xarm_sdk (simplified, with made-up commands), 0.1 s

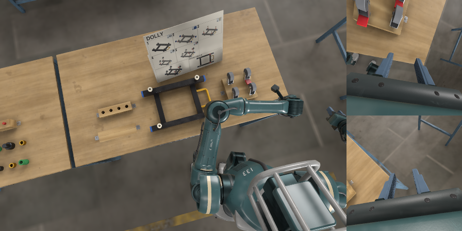R 393 -421 1060, 64 -25 -73, -36 -93 0, 38. L 441 -144 1045, 34 -13 -93, 31 -92 24, 50. Base. Camera 196 344 1990, 17 0 -98, 2 -100 0
right.set_servo_cartesian([392.5, -420.7, 1060.1, 179.8, -43.3, -21.1])
right.set_gripper_position(296)
left.set_servo_cartesian([440.7, -144.5, 1045.0, 165.5, -15.7, 22.9])
left.set_gripper_position(387)
base.move(0.0, 0.0, 0.0)

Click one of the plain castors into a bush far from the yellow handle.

right.set_servo_cartesian([392.7, -420.7, 1060.4, 179.8, -43.3, -21.1])
left.set_servo_cartesian([467.4, -131.5, 1059.0, 169.7, -29.5, 19.7])
base.move(0.0, 0.1, 0.0)
